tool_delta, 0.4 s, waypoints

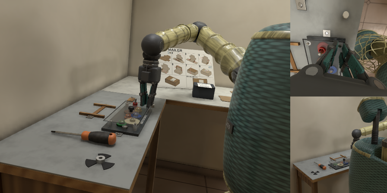R 30 242 860, 0 100 0, 91 0 -41, 15. Base. Camera 293, 2 25 97, 100 -9 0

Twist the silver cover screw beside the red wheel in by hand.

R505511500500500404500
